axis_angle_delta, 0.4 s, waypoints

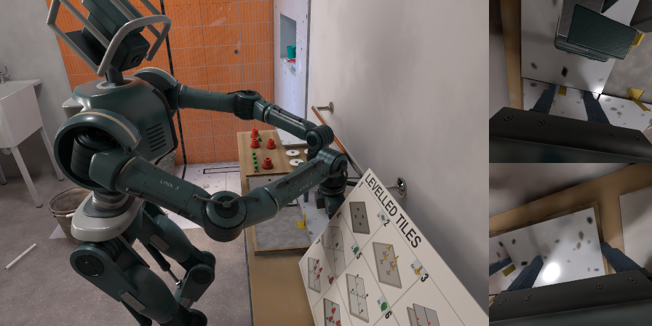R 598 -112 38, 12 11 -99, 7 -99 -11, 110. L 567 21 35, 0 3 -100, -99 -10 0, 52. Base. Camera 420 -880 635, -7 88 -46, 100 5 -5

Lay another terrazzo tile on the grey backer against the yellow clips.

right position: -0.1 0.1 0.1; rotation: 0.94 -0.30 0.17 0.6
left position: 0.1 -0.4 0.0; rotation: -0.91 -0.41 0.04 0.6
base: 0.0 0.0 0.0
